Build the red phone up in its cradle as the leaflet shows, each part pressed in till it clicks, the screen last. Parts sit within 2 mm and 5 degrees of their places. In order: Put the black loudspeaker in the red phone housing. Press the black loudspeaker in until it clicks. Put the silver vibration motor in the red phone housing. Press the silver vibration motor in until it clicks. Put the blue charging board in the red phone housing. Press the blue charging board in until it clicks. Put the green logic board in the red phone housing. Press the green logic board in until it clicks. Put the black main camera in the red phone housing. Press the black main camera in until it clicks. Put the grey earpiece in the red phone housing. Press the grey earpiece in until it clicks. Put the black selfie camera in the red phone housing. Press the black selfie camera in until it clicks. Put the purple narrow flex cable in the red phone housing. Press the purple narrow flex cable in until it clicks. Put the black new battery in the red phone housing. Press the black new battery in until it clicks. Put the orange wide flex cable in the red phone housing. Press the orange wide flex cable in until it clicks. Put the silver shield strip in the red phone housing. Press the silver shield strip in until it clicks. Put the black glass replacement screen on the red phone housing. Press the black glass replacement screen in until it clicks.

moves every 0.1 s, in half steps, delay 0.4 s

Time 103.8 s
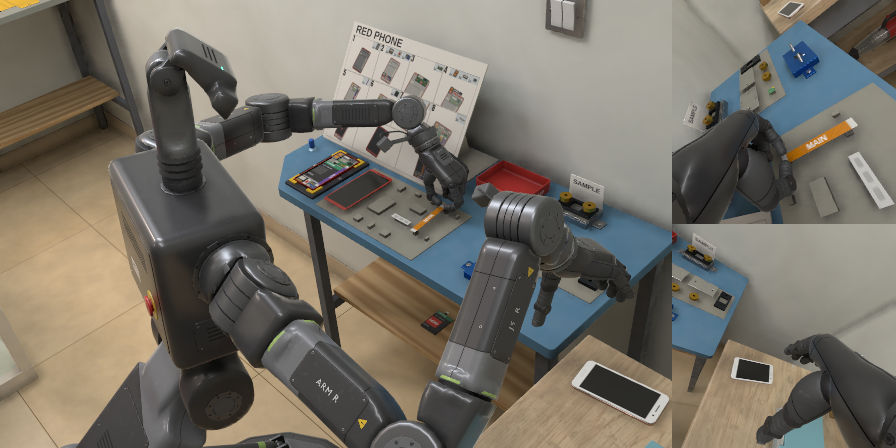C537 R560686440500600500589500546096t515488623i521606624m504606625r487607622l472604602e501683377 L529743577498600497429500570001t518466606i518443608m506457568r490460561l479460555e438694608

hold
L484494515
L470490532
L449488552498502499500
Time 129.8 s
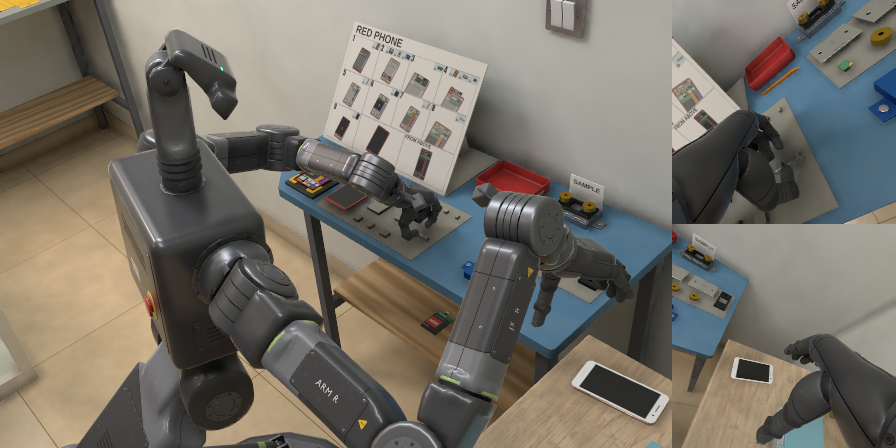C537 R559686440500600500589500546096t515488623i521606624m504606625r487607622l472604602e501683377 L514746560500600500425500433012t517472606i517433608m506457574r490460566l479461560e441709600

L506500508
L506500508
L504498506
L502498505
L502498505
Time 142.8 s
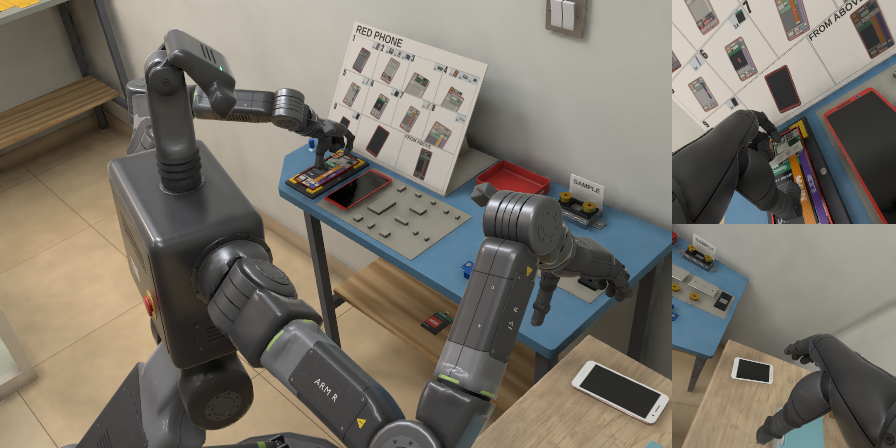C537 R559686441500600500589500546096t515488623i521606624m504606625r487607622l472604602e501683377 L469741630500600501432501427040t515491615i515416616m506457573r490460564l478461557e373682617

Ll500500501
Lt499500500
hold
L506500494
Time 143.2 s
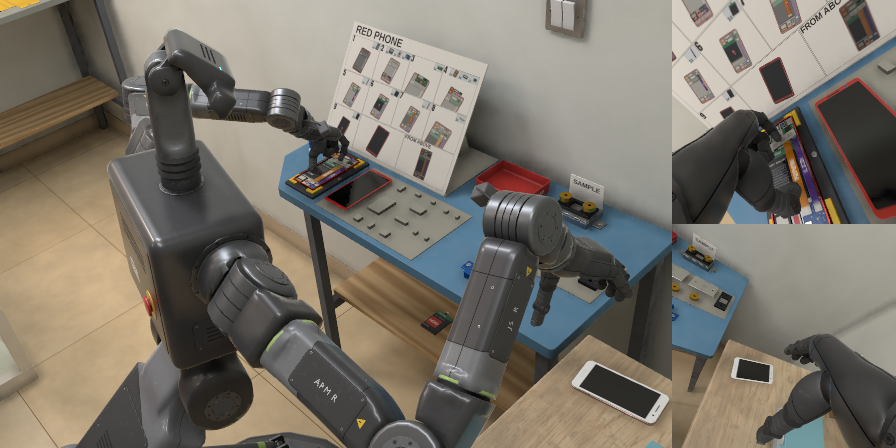C537 R559686441500600500589500546096t515488623i521606624m504606625r487607622l472604602e501683377 L466742627497600497432496427040t516491615i515415616m506457574r490460566l479461559e372681617

L517502483
L520504480
L513504488
L503506497500502500500
L497506501
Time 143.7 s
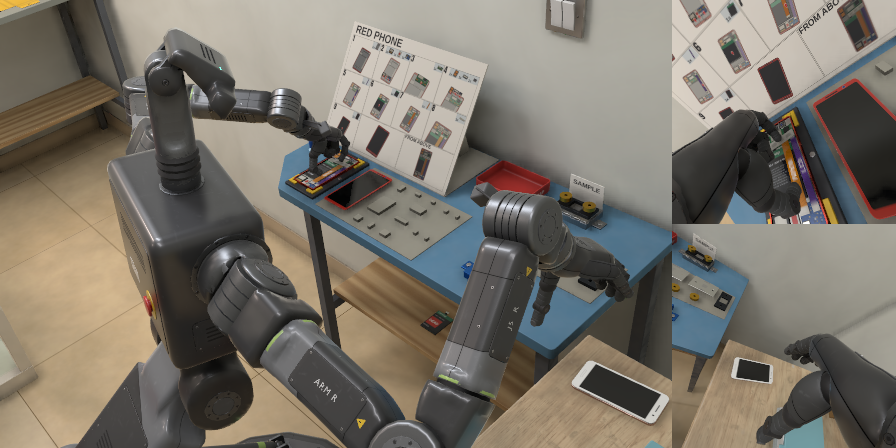C537 R559686441500600500589500546096t515488623i521606624m504606625r487607622l472604602e501683377 L468742625497600497432496427040t515491615i515415616m506457574r490460566l479461560e374682617

L497506501
L496504499
hold
hold
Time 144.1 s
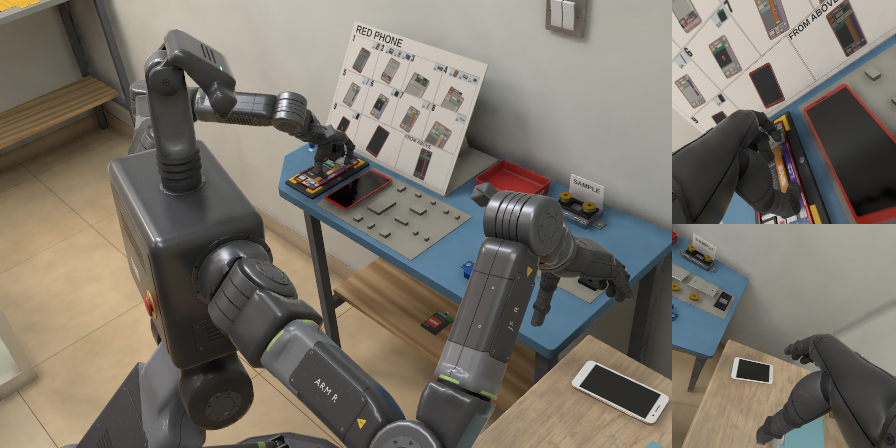C537 R559686440500600500589500546096t515488623i521606624m504606625r487607622l472604602e501683377 L470743624497600497431496428040t515491615i515416616m506457574r490460566l479461560e375684618

L498500499
L496496499
L492492506i501501501
L482492519
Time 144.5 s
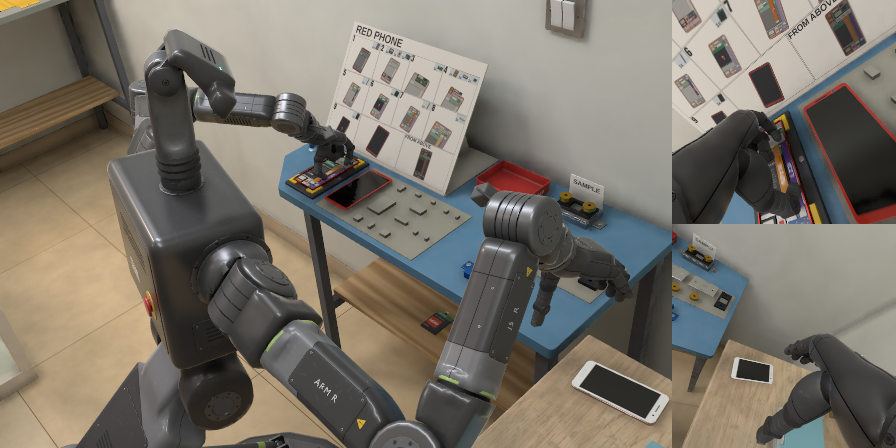C537 R559686440500600500589500546096t515488623i521606624m504606625r487607622l472604602e501683377 L469743624498600498431497428040t515491615i515415616m506457574r490460566l479461560e375684617

L483492524
L488496515
hold
hold
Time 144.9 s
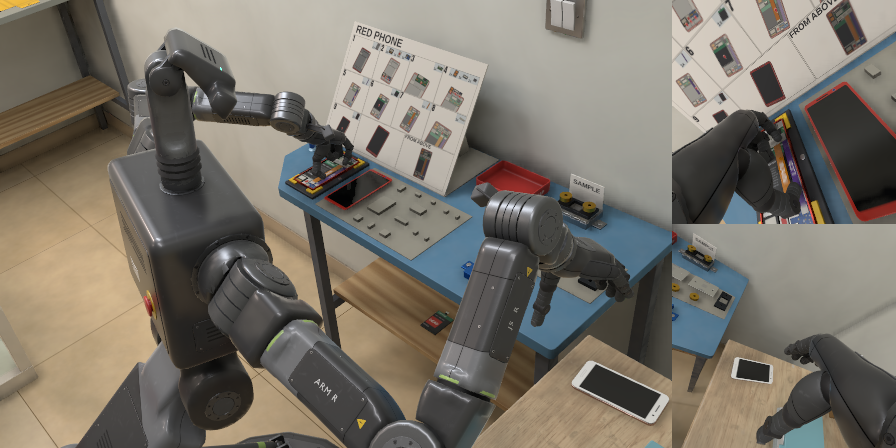C537 R559686441500600500589500546096t515488623i521606624m504606625r487607622l472604602e501683377 L468742625497600497431496428040t515491615i515416617m506457574r490460566l479461560e374682617

Li499500499
hold
L501504498
L501512498499498497500
L502526501
L499532502
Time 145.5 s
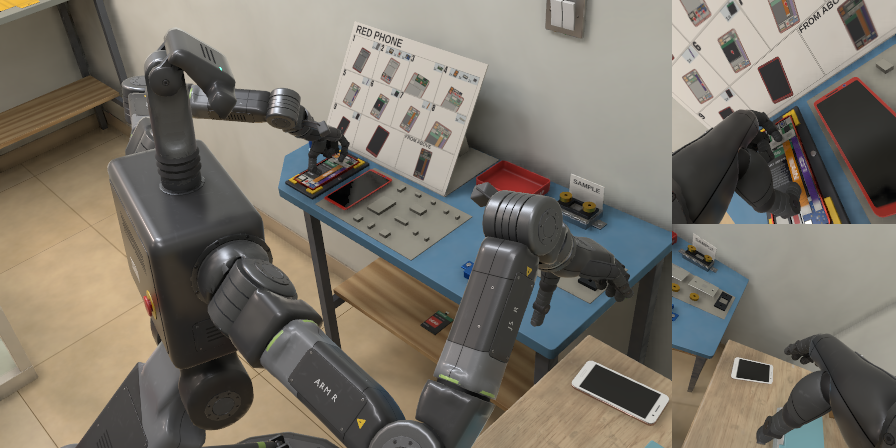C537 R559686441500600500589500546096t515488623i521606624m504606625r487607622l472604602e501683377 L466742627497600497431496428039t515491615i515416617m506457574r490460566l479461560e372681617

L498532499
Li500497503
Lt501500501i501497503
Li501496504
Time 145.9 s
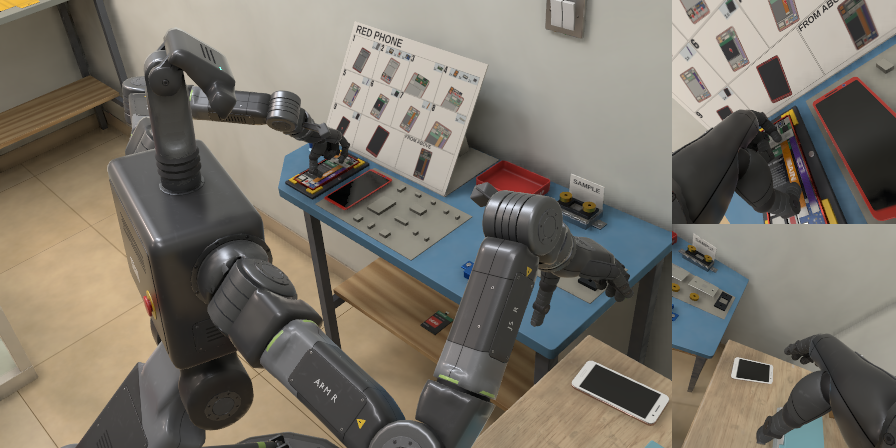C537 R559686440500600500589500546096t515488623i521606624m504606625r487607622l472604602e501683377 L467743627499600497432497427039t515491615i515417615m506457574r490460566l479461560e372682617

hold
L496520499i501494504
L497508497498500506500
L498488495499500504500i500493504
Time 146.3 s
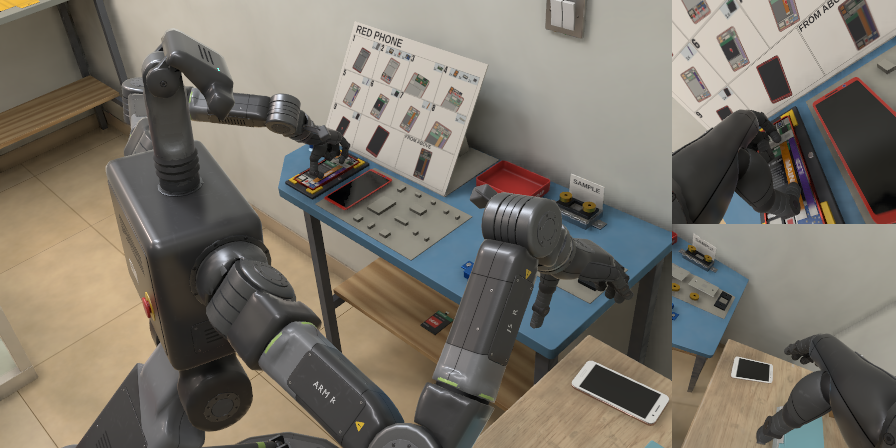C537 R559686440500600500589500546096t515488623i521606624m504606625r487607622l472604602e501683377 L467744627500600498432499427039t515491615i515418614m506457574r490460566l479461560e372682617

L503466492499500502500i500493503
L509454486501500498500i500495501
L514458478i500502498
L514474478503500499500i500504498
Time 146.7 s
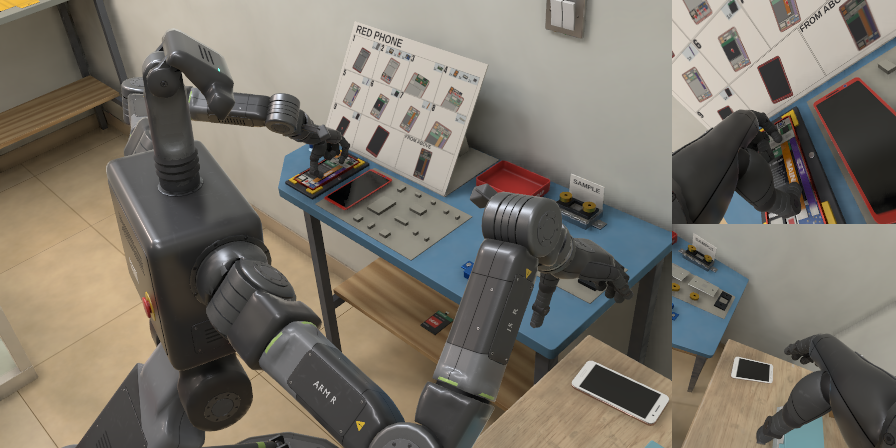C537 R559686440500600500589500546096t515488623i521606624m504606625r487607622l472604602e501683377 L467743627500600499432499427039t515491616i515417617m506457574r490460566l479461560e372682617

L509488486i500504498
hold
L500500500
hold
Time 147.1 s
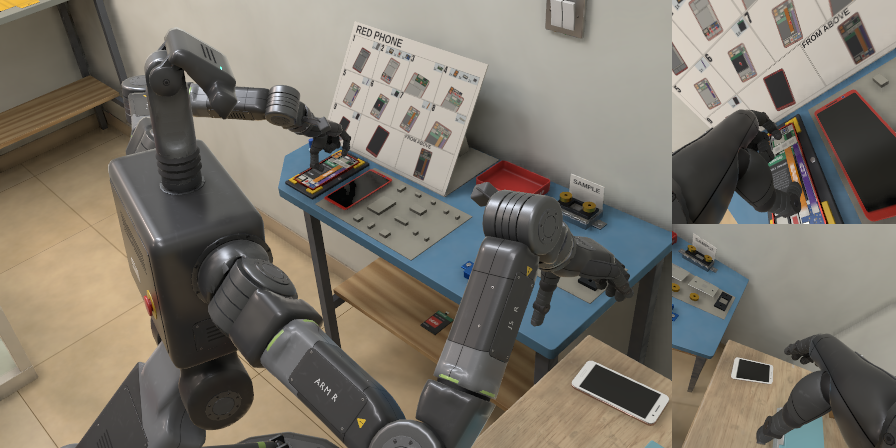C537 R559686440500600500589500546096t515488623i521606624m504606625r487607622l472604602e501683377 L469736624500600499432500427041t516490616i515413618m506457574r490460566l479461560e374682617

hold
Lt500502502i500497503m500500504
Lt501508506i502490507m499496522
Lt500515508i504486508m498475542
Lt496518505i505486505m499451544
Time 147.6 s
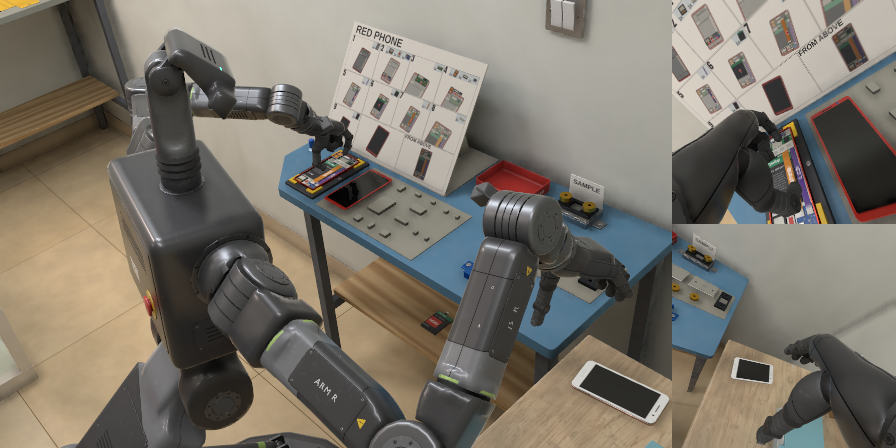C537 R559686440500600500589500546096t515488623i521606624m504606625r487607622l472604602e501683377 L470736623500600500432500427039t516490616i515416617m506457574r490460566l479461560e374682617

Lt500512502i506493502m500442528
Lt500507499i505494499m502463508
Lm502480500
Li501497499
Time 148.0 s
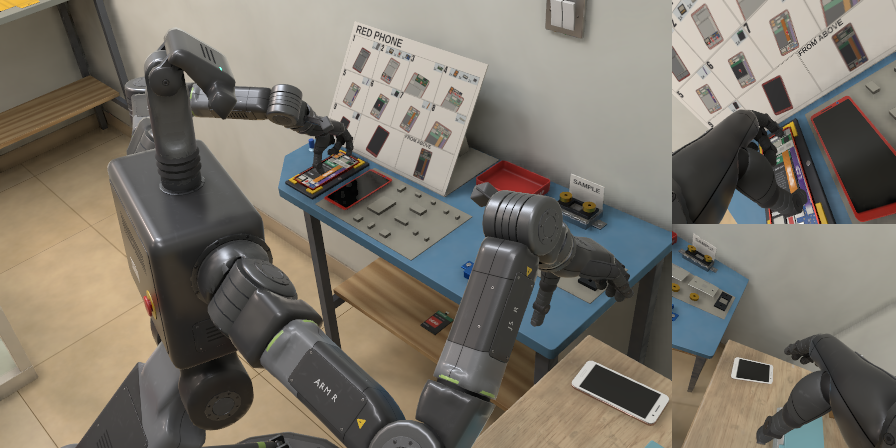C537 R559686440500600500589500546096t515488623i521606624m504606625r487607622l472604602e501683377 L470736623500600500432500427073t515505624i519400625m504435616r490460566l479461560e374682617

hold
hold
hold
L503500497500516500500t500491501i500508501m500505500
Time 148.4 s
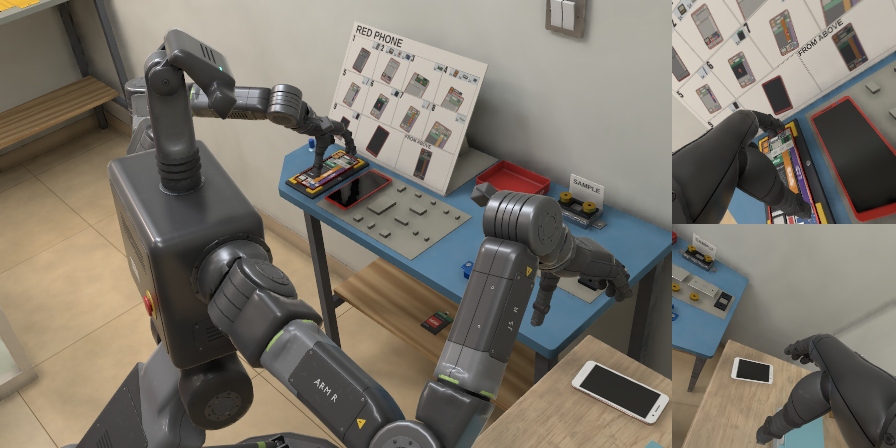C537 R559686440500600500589500546096t515488623i521606624m504606625r487607622l472604602e501683377 L470736623500600500432500427096t515512623i524394624m506394625r490460566l479461560e374682617

L505500493500532500500t500490501i500509501m500511500
L508500490500540500500t500491501i500508501m500511500
L508498488500540500500t500496500i500505500m500506500
L512498485500540500500t500495501
L510500484500540500500t500499500m500501500
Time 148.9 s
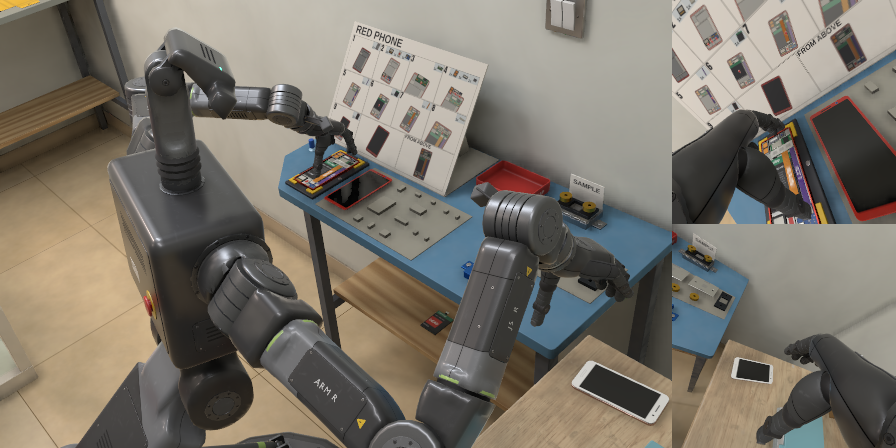C537 R559686440500600500589500546096t515488623i521606624m504606625r487607622l472604602e501683377 L470736622500600500427500432095t515508624i524399625m507396625r490460566l479461560e373681617

L512500483498540499500
L510500484498540499500t500501500
L512498483500540500500
L512500485500540500500e509498503
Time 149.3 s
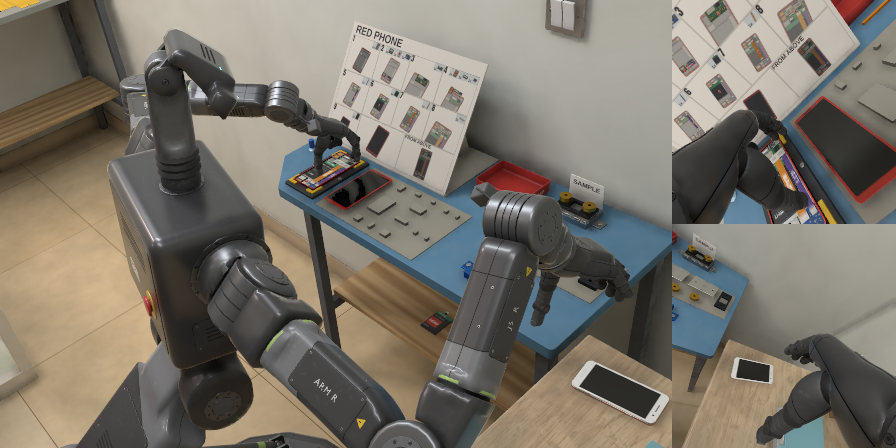C537 R559686440500600500589500546096t515488623i521606624m504606625r487607622l472604602e501683377 L472736620500600500411500454080t515500624i523406625m507404625r490460566l479461560e372680617

L512500483500540500500
L512500485501538498500
L511502483500540500500
L511502483500540500500
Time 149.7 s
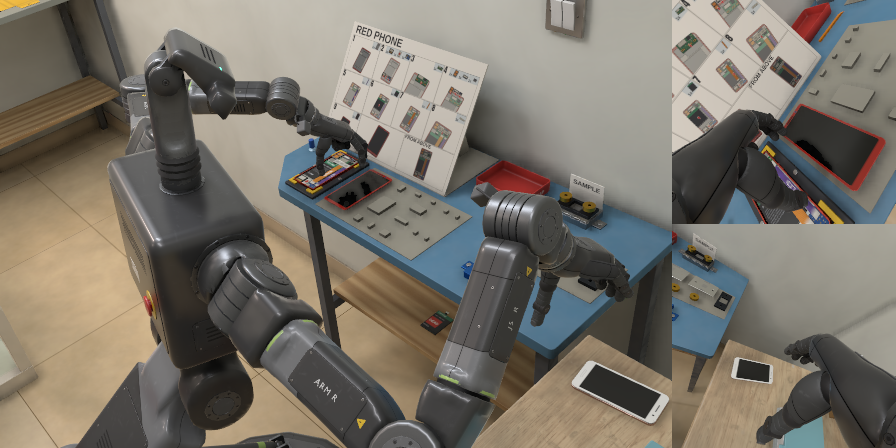C537 R559686441500600500589500546096t515488623i521606624m504606625r487607622l472604602e501683377 L474736617500600500403500477080t515501624i523406625m507405625r490460566l479461560e372681617

L512502483500540500500
L510504484500540500500
L510504484500540500500
L510504484500540500500
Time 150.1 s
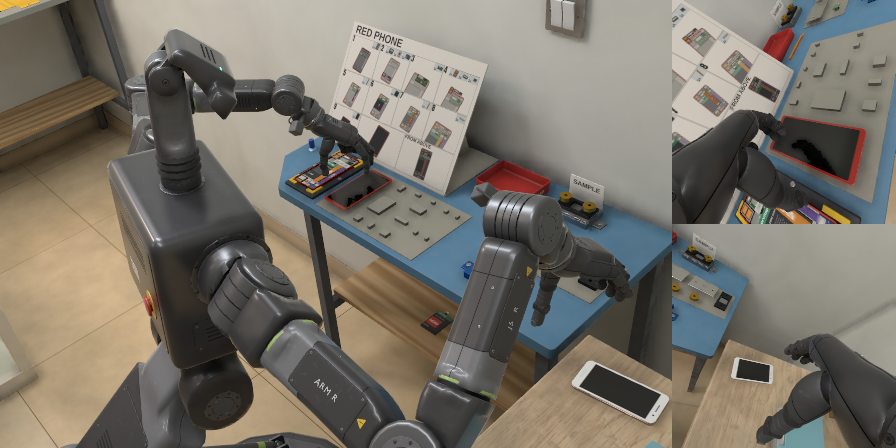C537 R559686441500600500589500546096t515488623i521606624m504606625r487607622l472604602e501683377 L477736613500600500400500508080t515501624i523406625m507405625r490460566l479461560e376682618

L512504485500540500500
L512504485500540500500
L510504484500540500500
L509504486500540500500
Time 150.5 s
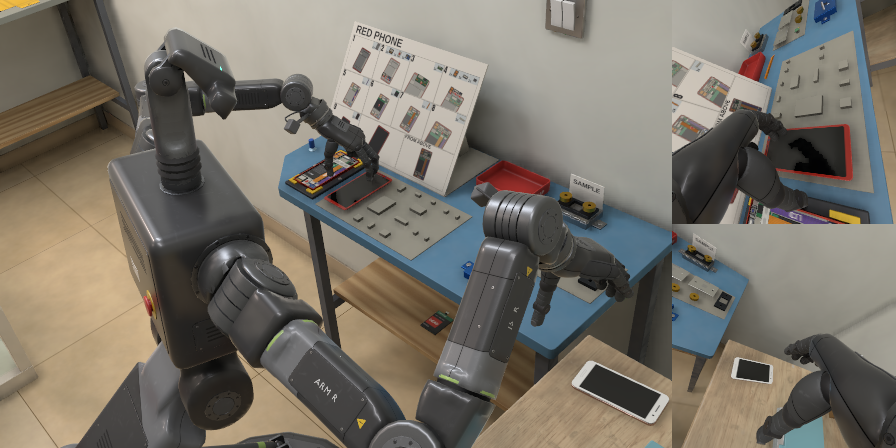C537 R559686441500600500589500546096t515488623i521606624m504606625r487607622l472604602e501683377 L479737610500600500406500535080t515501624i523406625m507405625r490460566l479461560e381685619

L508504488500540500500
L505502491500538500500
L502502494500524500500
L501500498
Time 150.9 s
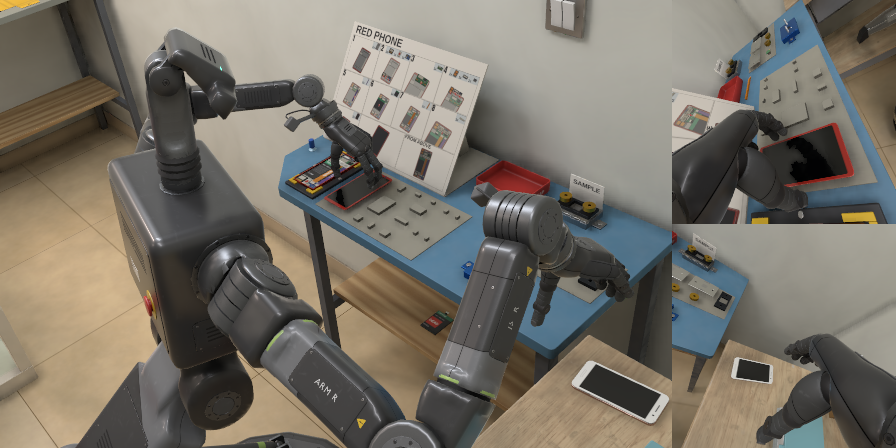C537 R559686441500600500589500546096t515488623i521606624m504606625r487607622l472604602e501683377 L481738607500600500419500559080t515501624i523406625m507405625r490460566l479461560e388689619

hold
hold
L497510503498500499500
L496520505496498499500e496498501
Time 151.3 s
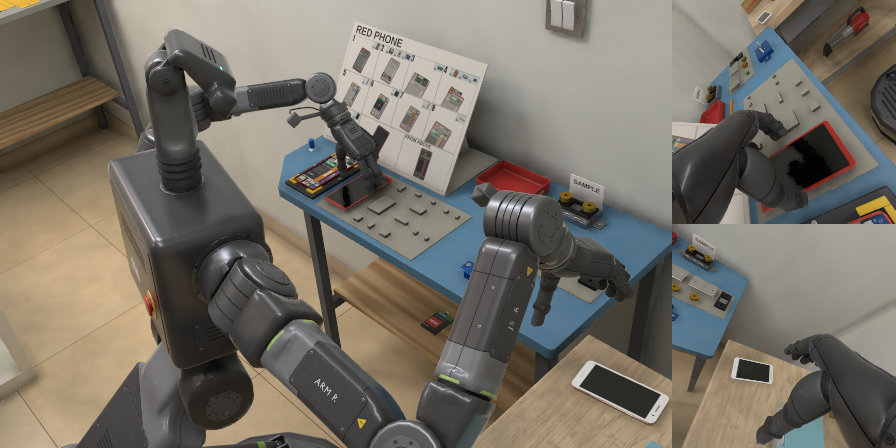C537 R559686441500600500589500546096t515488623i521606624m504606625r487607622l472604602e501683377 L483739605500600500433500575080t515501624i523406625m507405625r490460566l479461560e392691619

L496524505
L499516504
L499512502
L498506499
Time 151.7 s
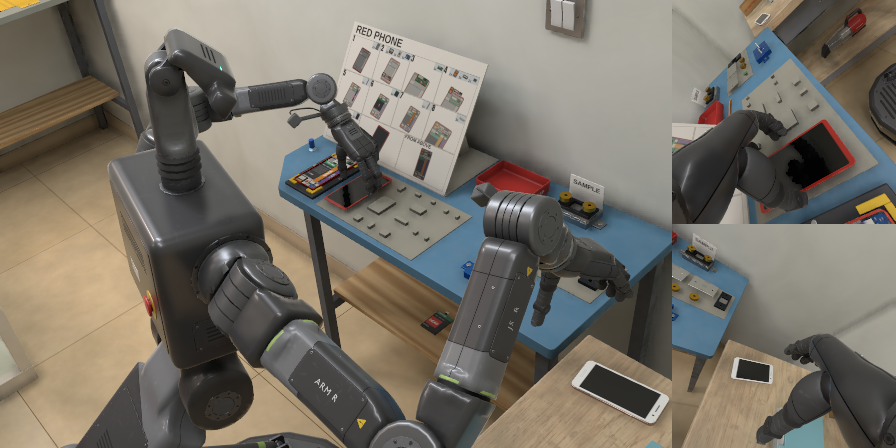C537 R559686440500600500589500546096t515488623i521606624m504606625r487607622l472604602e501683377 L482741606500600499434501575080t515501624i523406625m507405625r490460566l479461560e392691619

L498502499
hold
Lt500498500i500504500m500503500
Lt500495500i500506500m500505500
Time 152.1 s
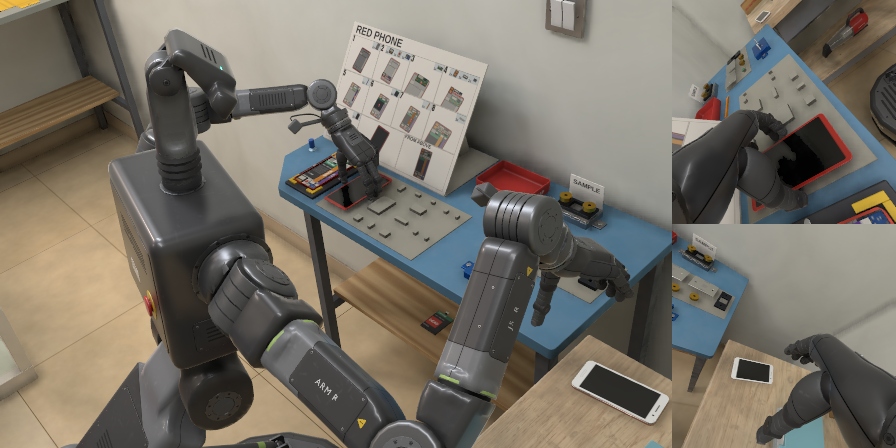C537 R559686441500600500589500546096t515488623i521606624m504606625r487607622l472604602e501683377 L482744606501600499433502574080t515501624i523406625m507405625r490460566l479461560e392691619

Li500506500m500505500
Lt500496500i500506500m500505500
Lt500501500i500501500m500505500
Lt500498500i500502500m500501500
Lt500493500i500503500m500501500r500500498l500500499
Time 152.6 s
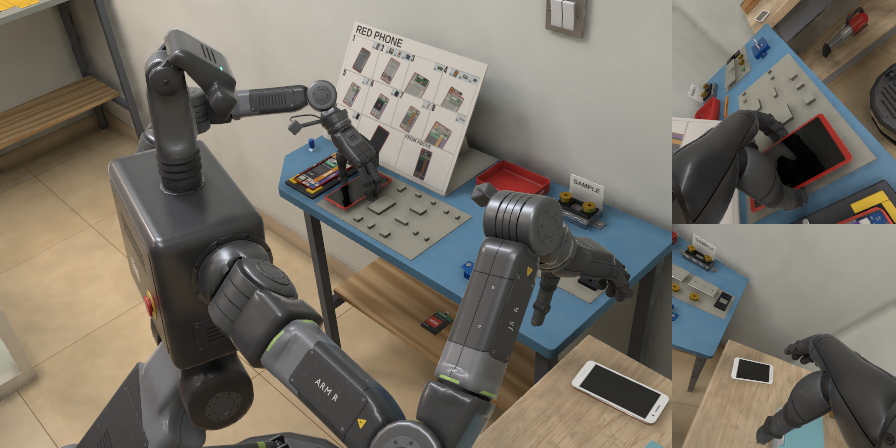C537 R559686441500600500589500546096t515488623i521606624m504606625r487607622l472604602e501683377 L482744606501600499433501574073t515498624i524410625m507409625r490460566l479461560e392692619

Lr500500497l501500497
Lt500492500m500502500
L500492500t500494500i500504500r500500497
L498484499r500500497l500499498
L498474499
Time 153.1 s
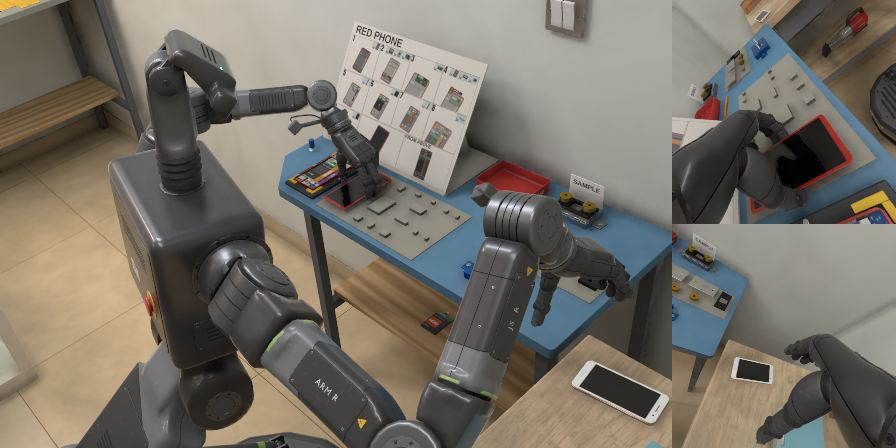C537 R559686441500600500589500546096t515488623i521606624m504606625r487607622l472604602e501683377 L482744606501600499433501574071t515498624i524412625m507411625r490460565l478461559e392692619

L498470499
L500478500t501494501r500499499l500499499
hold
hold
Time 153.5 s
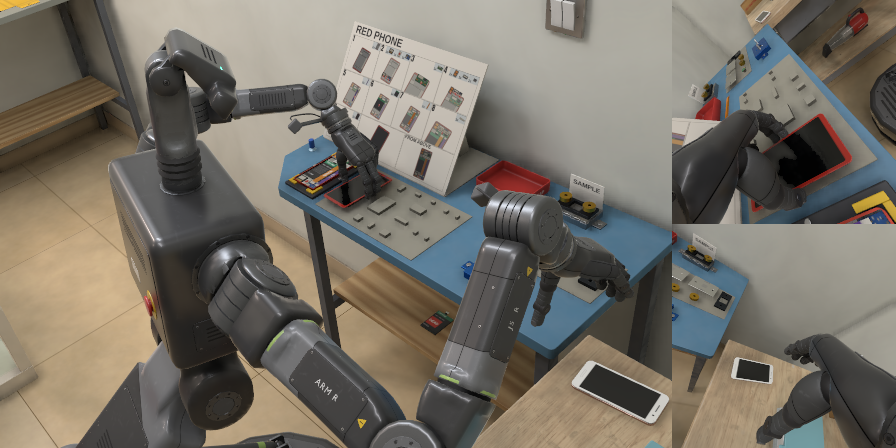C537 R559686441500600500589500546096t515488623i521606624m504606625r487607622l472604602e501683377 L482743606501600499433501574071t515497624i524412625m507411625r490460562l479460556e392691619

hold
hold
L490492511
L476488525
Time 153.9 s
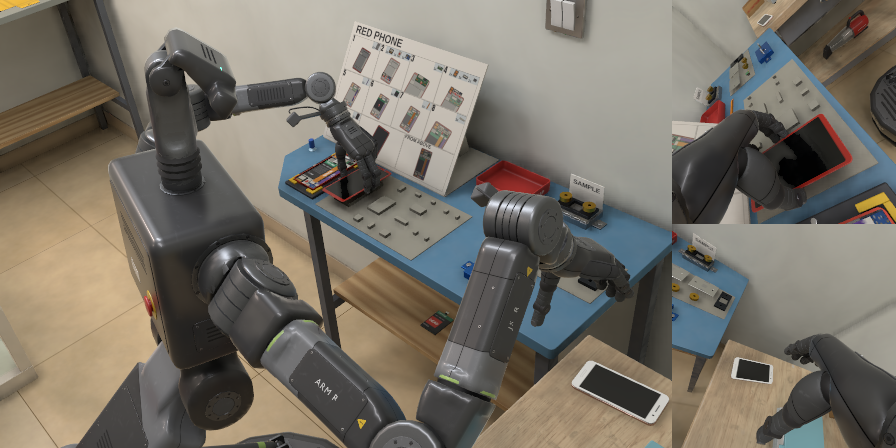C537 R559686441500600500589500546096t515488623i521606624m504606625r487607622l472604602e501683377 L482739606501600499433501574071t515497624i524412625m507411625r490459560l478459555e392690620

L463486544501500498500
L453490555
L445494565
L443500571
L450506563
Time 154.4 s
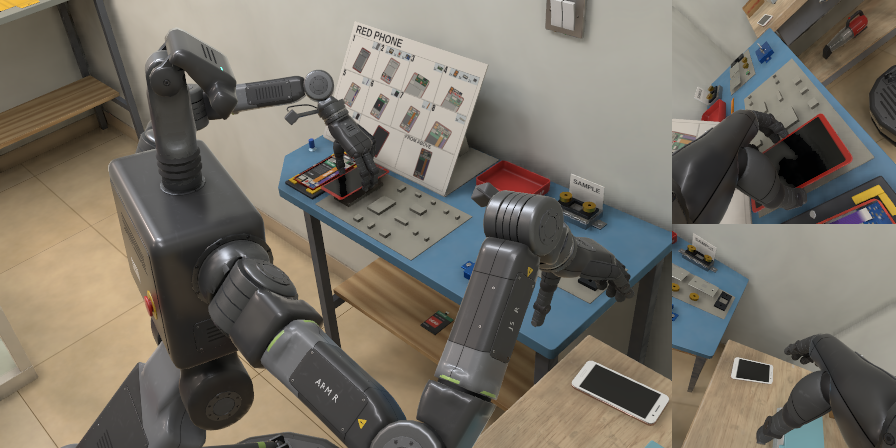C537 R559686441500600500589500546096t515488623i521606624m504606625r487607622l472604602e501683377 L480738609501600499433502574071t515497624i524412625m507411625r490459560l478459555e389689619

L458516551
L471520532
L486520516
L494514504
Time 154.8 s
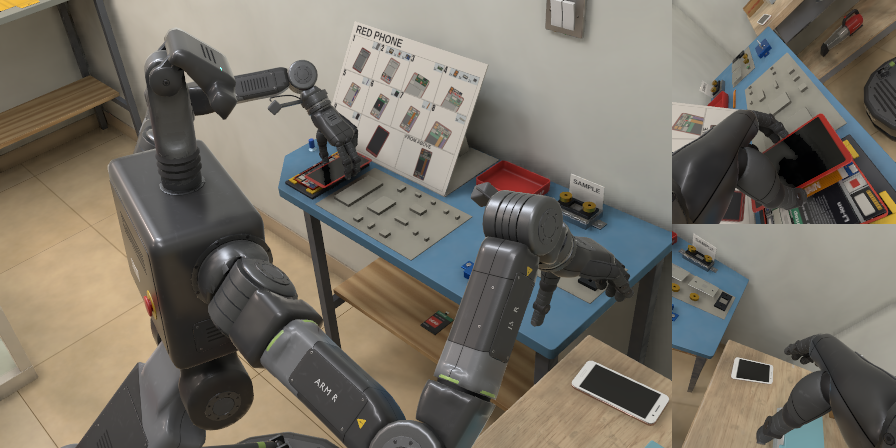C537 R559686441500600500589500546096t515488623i521606624m504606625r487607622l472604602e501683377 L470737620502600499433502574071t515497624i524412625m507411625r490459560l478459555e383686619

hold
hold
hold
L502500501
